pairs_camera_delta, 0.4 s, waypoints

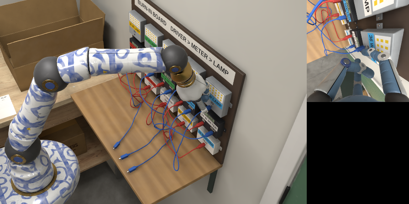R 153 6 1112, 39 47 79, 91 -7 -41, 29, tips 0 28 103, 17 10 146, -18 9 147. Base. Camera 1053, 2 -73 -68

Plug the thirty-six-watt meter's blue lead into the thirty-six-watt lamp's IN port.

position x=-7 y=+0 z=-4 rotation rx=+23.3 ry=+26.5 rz=+43.0 grip=-1 thumb thumb_x=+0 thumb_y=+0 thumb_z=+0 index index_x=+0 index_y=+0 index_z=+0 middle middle_x=+0 middle_y=+0 middle_z=+0 | base forward=+0 left=+0 turn_left=+0.0
